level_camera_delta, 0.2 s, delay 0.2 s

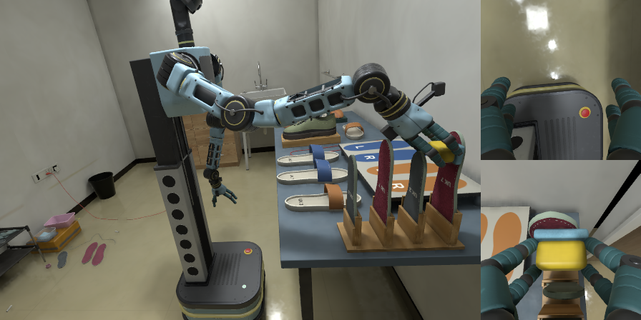R 407 248 537, 67 74 -7, -11 0 -99, 50, tips 19 -32 130, 19 34 131, -19 33 131, -19 -32 131. L -202 785 1348, 18 96 22, 97 -14 -18, 112, tips 19 66 131, 19 -66 131, -19 -66 131, -19 66 131. Base. Camera 1281, -5 37 93, 99 14 0

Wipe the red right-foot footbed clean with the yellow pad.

R501526500500500500486t501520496i498467491m498467489r498532489 L500500500 B500500500
